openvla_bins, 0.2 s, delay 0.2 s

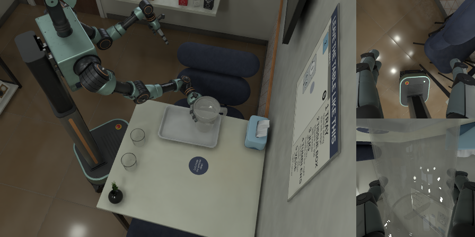R 148 -21 1703, 48 79 -39, 88 -42 24, 111, tips 0 -62 147, 12 65 147, -12 68 148. L -109 -523 1981, 33 53 78, 50 60 -63, 126, tips 0 75 145, 12 -74 147, -12 -74 147. Base. Camera 1580, -1 -51 -86

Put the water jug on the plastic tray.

128 128 128 128 128 128 194 128 128 128 128 127 128 128 129 128 128 128 128 128 128 128 255 128 128 128 128 128 128 128 128 128 128 128 128
